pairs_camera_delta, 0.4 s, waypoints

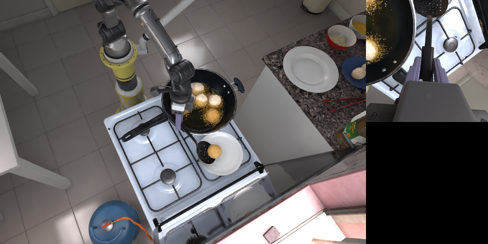R -14 7 860, -4 62 79, -19 77 -61, 22. Camera 1008, 5 -39 -92

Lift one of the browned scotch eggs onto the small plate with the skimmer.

position x=+14 y=-11 z=-13 rotation rx=-2.7 ry=-6.7 rz=+2.6 grip=-22
